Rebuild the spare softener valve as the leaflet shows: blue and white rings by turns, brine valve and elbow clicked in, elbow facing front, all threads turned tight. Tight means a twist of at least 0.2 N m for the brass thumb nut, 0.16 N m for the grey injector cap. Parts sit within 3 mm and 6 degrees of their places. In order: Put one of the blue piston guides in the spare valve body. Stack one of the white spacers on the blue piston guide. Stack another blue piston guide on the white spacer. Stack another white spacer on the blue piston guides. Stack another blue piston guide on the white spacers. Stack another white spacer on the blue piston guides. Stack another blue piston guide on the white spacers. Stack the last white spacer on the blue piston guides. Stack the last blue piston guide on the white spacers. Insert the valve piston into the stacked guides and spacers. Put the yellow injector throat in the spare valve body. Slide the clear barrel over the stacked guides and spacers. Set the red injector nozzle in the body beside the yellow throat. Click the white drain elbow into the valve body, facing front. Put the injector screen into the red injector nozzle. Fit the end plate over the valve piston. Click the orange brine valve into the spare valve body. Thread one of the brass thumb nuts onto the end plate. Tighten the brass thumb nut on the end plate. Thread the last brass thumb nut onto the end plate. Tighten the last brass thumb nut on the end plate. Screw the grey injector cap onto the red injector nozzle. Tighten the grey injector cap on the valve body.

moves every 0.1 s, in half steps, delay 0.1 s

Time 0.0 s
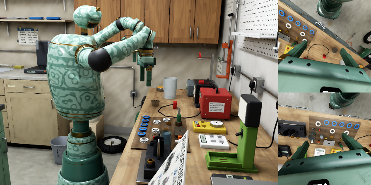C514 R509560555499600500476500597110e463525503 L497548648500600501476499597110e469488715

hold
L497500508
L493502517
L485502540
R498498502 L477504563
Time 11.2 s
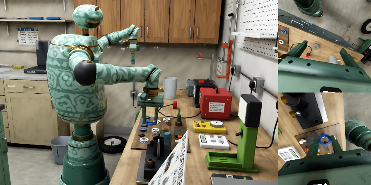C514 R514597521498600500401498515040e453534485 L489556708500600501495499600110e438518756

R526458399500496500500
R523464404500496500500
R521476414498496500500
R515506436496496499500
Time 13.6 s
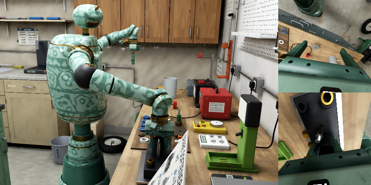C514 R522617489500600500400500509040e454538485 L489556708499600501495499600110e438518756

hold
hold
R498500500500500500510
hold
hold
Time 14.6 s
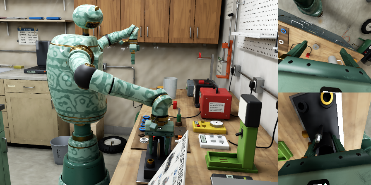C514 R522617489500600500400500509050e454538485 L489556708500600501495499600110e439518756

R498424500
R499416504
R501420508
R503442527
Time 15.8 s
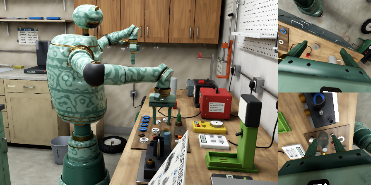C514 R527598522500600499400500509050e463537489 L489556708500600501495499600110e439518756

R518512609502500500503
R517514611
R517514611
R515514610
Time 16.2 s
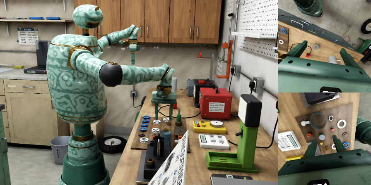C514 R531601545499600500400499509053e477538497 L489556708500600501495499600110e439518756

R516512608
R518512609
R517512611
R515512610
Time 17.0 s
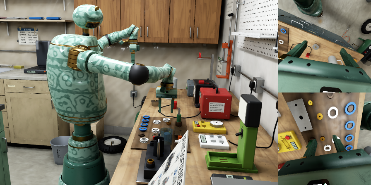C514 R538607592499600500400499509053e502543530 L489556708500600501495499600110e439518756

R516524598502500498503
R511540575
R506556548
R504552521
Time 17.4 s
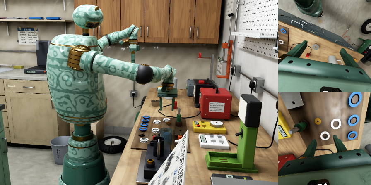C514 R541613612499600500400499509056e506547550 L489556708500600501495499600110e439518756

R501538504
R500520498500500500500
hold
hold
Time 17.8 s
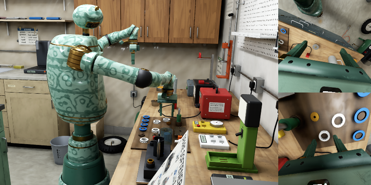C514 R542621615499600500400499509056e505552554 L489556708500600501495499600110e439518756

hold
hold
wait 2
R498498498
hold
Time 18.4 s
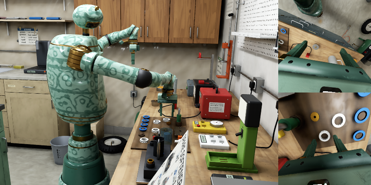C514 R542621615499600500400499509056e505552554 L489556708500600501495499600110e439518756

hold
hold
R500506500
R500514498500500500495
R498524498
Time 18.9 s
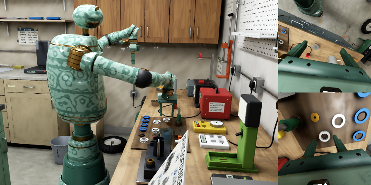C514 R542621615499600500400499509056e505553554 L489556708500600501495499600110e439518756

R500528498498498498500
R500524500
R500514500
hold
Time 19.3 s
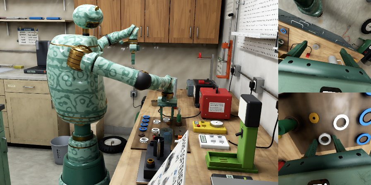C514 R542627614500600499400500508051e504556555 L489556708500600501495499600110e439518756

hold
R498500500500500500484
hold
hold
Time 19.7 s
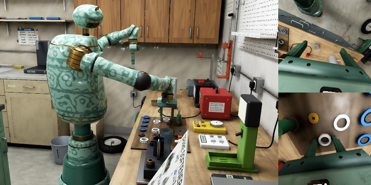C514 R542627614500600499400500508046e504556555 L489556708500600501495499600110e439518756

R500500500
hold
R500500500500500500491
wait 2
R498488498
R499472496
R496450485
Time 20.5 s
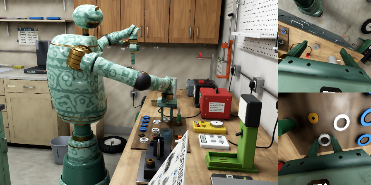C514 R542627614500600499400500508041e504556555 L489556708499600501495499600110e439518756

R495438471
R491440444
R486454418
R482466402
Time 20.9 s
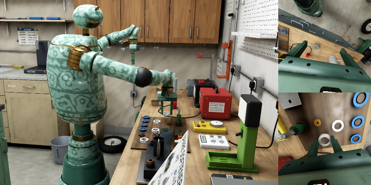C514 R541616608501600500400501508041e505549546 L489556708500600500495499600110e438518756

R483472396
R484476394
R482476393
R482476393
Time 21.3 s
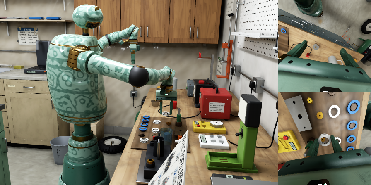C514 R538609587500600500400500508041e500545526 L489556708499600500495499600110e438518756

R484476394
R484476394
R482476393
R482476393
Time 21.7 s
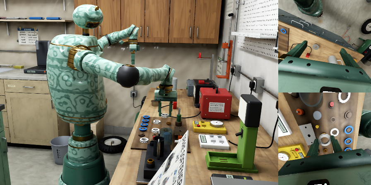C514 R534604565500600500400500508041e489541509 L489556708500600500495499600110e438518756

R482476393
R482476393
R482476395
R483476396
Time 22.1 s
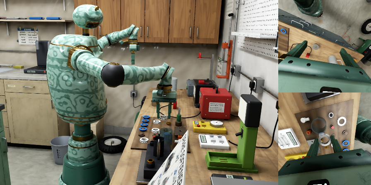C514 R530599543500600500400500508041e475538496 L489556708500600501495499600110e438518756

R483476396
R483476396
R482476395
R483476396
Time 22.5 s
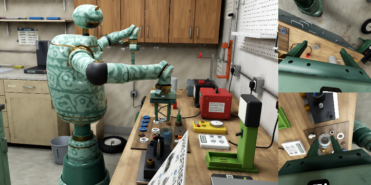C514 R527594520500600500400500508041e462535488 L489556708500600501495499600110e438518756

R483478398
R484484404
R486494414500500500500
R489518437
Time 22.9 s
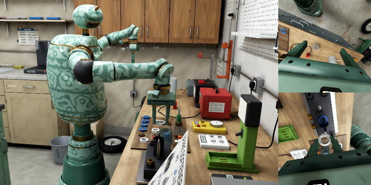C514 R524590499500600500400500508041e453533485 L489556708500600501495499600110e438518756

R493538458
R497542481
R499532494
R500518500
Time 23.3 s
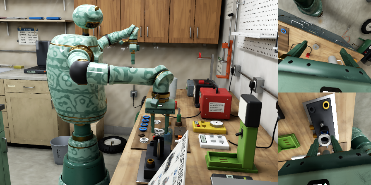C514 R522596489499600500400499508041e450534484 L489556708500600501495499600110e438518756

hold
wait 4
R500500502
hold
hold
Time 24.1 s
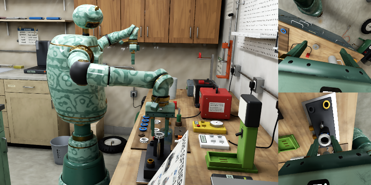C514 R522598489500600500400500508041e451534484 L489556708500600501495499600110e439518756

hold
R498506500500502500500
R496516499
R496526499
R500534500
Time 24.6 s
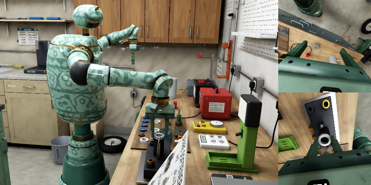C514 R522600489499600500400500509041e451535484 L489556708500600501495499600110e439518756

R500548500
R500558500
R498552500
R500540500
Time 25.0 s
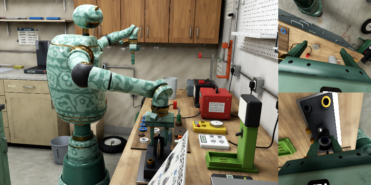C514 R522610489499600500400499509041e452537485 L489556708500600501495499600110e439518756

R500524500
R498514500e506496501
hold
hold
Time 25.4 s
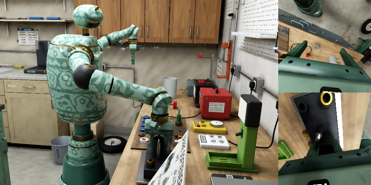C514 R522616489500600500400500509041e453538485 L489556708500600501495499600110e439518756

hold
hold
R500502500500500500510
hold
hold
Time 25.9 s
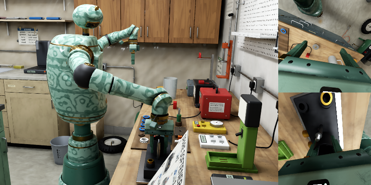C514 R522616489500600500400500509041e453538485 L489556708500600501495499600110e438518756

hold
R498496500
R498484500
R500470500
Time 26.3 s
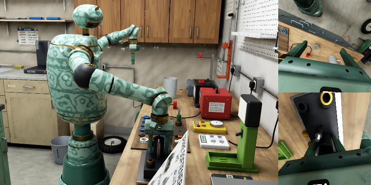C514 R522616489500600500400500509051e453538485 L489556708500600501495499600110e438518756

R500446500
R500426502
R497418504
R498424512
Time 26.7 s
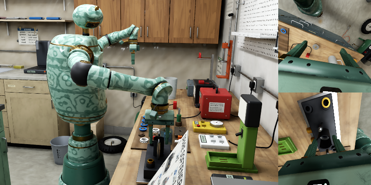C514 R522604489500600500400500509051e451535484 L489556708500600501495499600110e438518756

R497448530
R493476552
R491498578
R489510598
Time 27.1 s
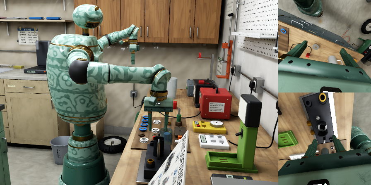C514 R521595497500600500400500509051e450533484 L489556708499600501495499600110e438518756

R488516607
R485516609
R485516609
R487516609502500500503
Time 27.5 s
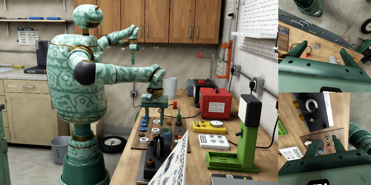C514 R518598520500600499400500509051e454535485 L489556708499600501495499600110e439518756

R487516609e555510524
R487516609e558508526
R487516609500500500500
R485516609
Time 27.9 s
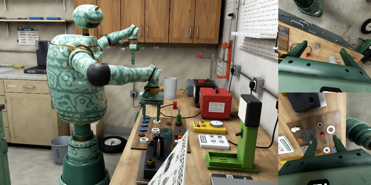C514 R515601543500600500400500509054e465537489 L489556708500600501495499600110e439518756

R485516609
R487516609
R487516609
R485516609
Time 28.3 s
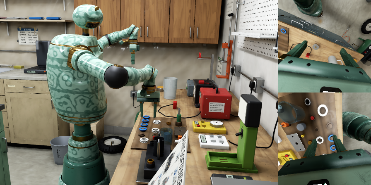C514 R512605566500600499400500509054e480541500 L489556708500600501495499600110e439518756

R486518605
R487526597
R491542574
R494556548
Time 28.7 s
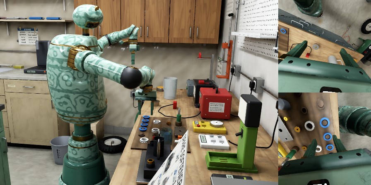C514 R510610587500600499400500509054e494545516 L489556708500600501495499600110e439518756

R497552520
R497538504
R498520498
hold
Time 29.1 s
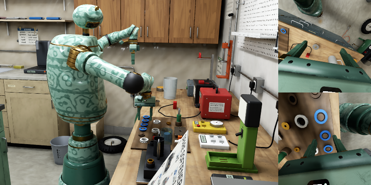C514 R509620591500600499400500509054e496552522 L489556708500600501495499600110e439518756

hold
hold
R498512498
R496526497500500500497
R496530497
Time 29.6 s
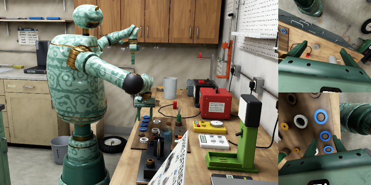C514 R509621591500600500400500509054e495553522 L489556708500600501495499600110e438518756

R496524499
R498512500502500500500
hold
R500500498
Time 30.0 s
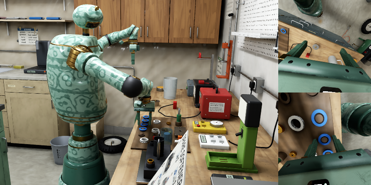C514 R508626591499600500400499509051e494556522 L489556708500600501495499600110e439518756

R498500500500500500485
R498500500
hold
R500500500500500500491
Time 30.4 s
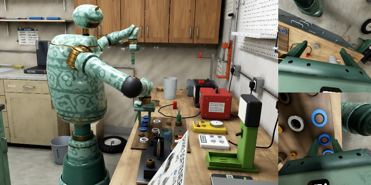C514 R508626591499600500400499509041e494556521 L489556708500600501495499600110e439518756

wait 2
R500488500
R500472498
R500450488
R500434474
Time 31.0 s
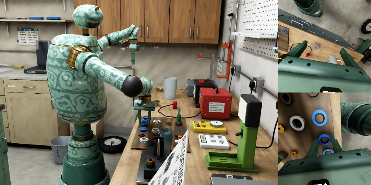C514 R509623591500600500400499509041e494554521 L489556708499600501495499600110e439518756

R505436446
R509448422
R512462405
R514470397
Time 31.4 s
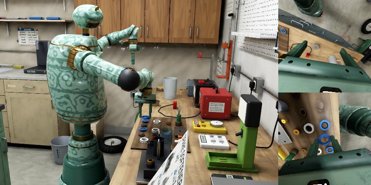C514 R510611581500600501400500509041e490546511 L489556708500600500495499600110e438518756

R514472395
R512472395
R512472395
R512474395
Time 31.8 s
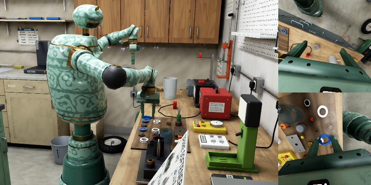C514 R513605559499600501400499509041e476540497 L489556708500600500495499600110e438518756

R514474397498500500500
R514472397
R514472397
R512472396
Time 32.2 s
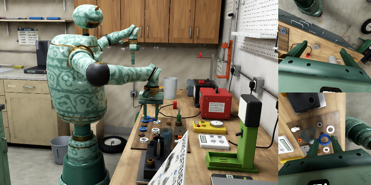C514 R516599537500600501400500509041e462536488 L489556708500600501495499600110e438518756

R512472396
R514474397
R514474397
R512474396
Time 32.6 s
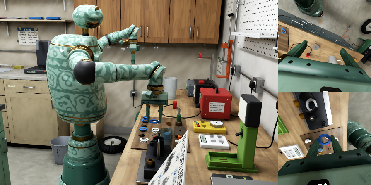C514 R519594515499600501400499509041e453534485 L489556708500600501495499600110e438518756

R511480402
R510492417
R509518439
R507538461
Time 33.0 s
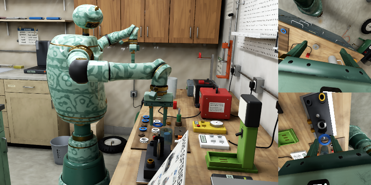C514 R521590495499600501400499509041e450533484 L489556708500600501495499600110e438518756

R503542480
R501534494
R500518500
hold
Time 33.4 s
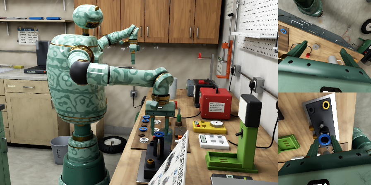C514 R522597489499600500400499509041e451534484 L489556708500600501495499600110e439518756

hold
R498508502
R498516502
R498524502500498500500
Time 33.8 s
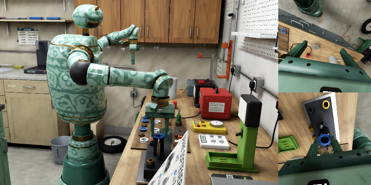C514 R522599489500600500400500509041e450534484 L489556708500600501495499600110e439518756

R500530502
R500542500
R500548500
R498544500
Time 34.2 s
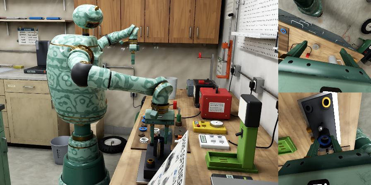C514 R522607489499600500400499508041e451536484 L489556708500600501495499600110e439518756

R498534500
R500522500
R500514500
hold
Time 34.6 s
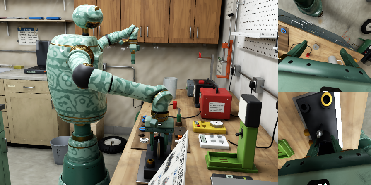C514 R522614489500600500400500508041e453538485 L489556708500600501495499600110e439518756

hold
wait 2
R498500500500500500510
hold
hold
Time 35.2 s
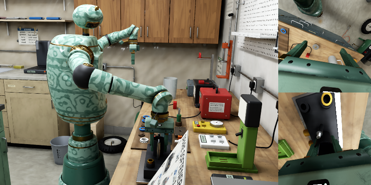C514 R522614489500600500400500508050e453538485 L489556708500600501495499600110e439518756

R500500500
R500492500
R500480500
R500458500
R500434502
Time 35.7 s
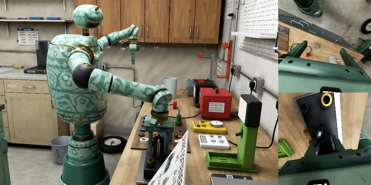C514 R522612489500600500400500508051e452537485 L489556708500600501495499600110e439518756

R497418504500506500500
R494414509500512500500
R491430527500518502500
R488460549500522502500
